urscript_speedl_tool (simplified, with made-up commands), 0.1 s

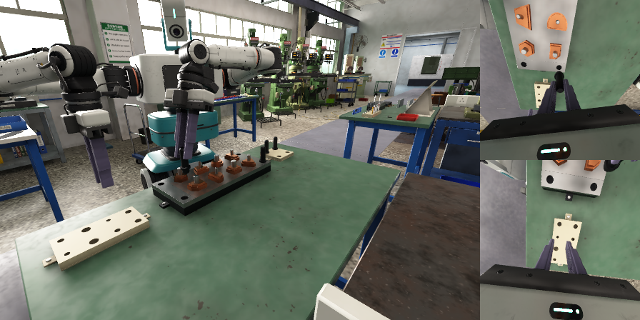R -331 231 485, 0 100 0, 73 0 -68, 30. L -155 199 565, -15 95 -27, 88 0 -47, 19. Base. Camera 1184, -1 36 93, 100 2 0

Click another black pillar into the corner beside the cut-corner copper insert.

right: speedl(in_tool([0.000, 0.000, 0.000, 0.00, 0.00, 0.00]), a=5)
right: rq_move(196)
left: speedl(in_tool([0.005, -0.015, 0.139, 0.00, 0.00, 0.00]), a=5)
left: rq_move(255)
set_base([0.000, 0.000, 0.00])
